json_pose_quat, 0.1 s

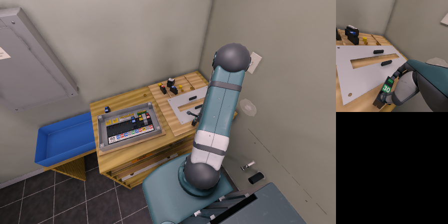R 393 -256 91, 24 13 -96, 48 -88 0, 26, tips 17 19 124, 15 75 125, 6 44 69. Base. Head -24 54. Camera 7 143 870, 54 -24 -81, -41 -91 0
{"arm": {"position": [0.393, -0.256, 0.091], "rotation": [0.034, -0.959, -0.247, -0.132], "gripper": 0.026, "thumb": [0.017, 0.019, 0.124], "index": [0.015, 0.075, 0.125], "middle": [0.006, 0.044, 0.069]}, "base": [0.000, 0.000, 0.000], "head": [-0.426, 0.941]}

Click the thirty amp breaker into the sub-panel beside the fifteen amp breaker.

{"arm": {"position": [0.392, -0.256, 0.099], "rotation": [0.035, -0.959, -0.247, -0.132], "gripper": 0.011, "thumb": [0.018, 0.030, 0.122], "index": [0.016, 0.064, 0.123], "middle": [0.006, 0.044, 0.066]}, "head": [-0.425, 0.940]}
